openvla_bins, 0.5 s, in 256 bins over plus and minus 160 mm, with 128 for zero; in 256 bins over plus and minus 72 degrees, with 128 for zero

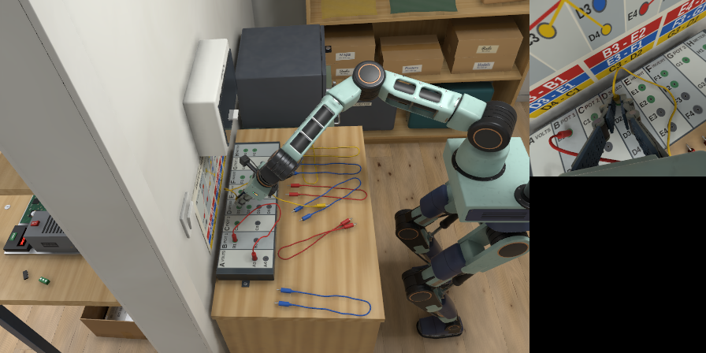R -77 75 1475, -44 39 81, 37 -74 56, 13. Base. Camera 2005, -10 -65 -75

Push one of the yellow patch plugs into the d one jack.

131 139 139 128 128 128 0 128 128 128
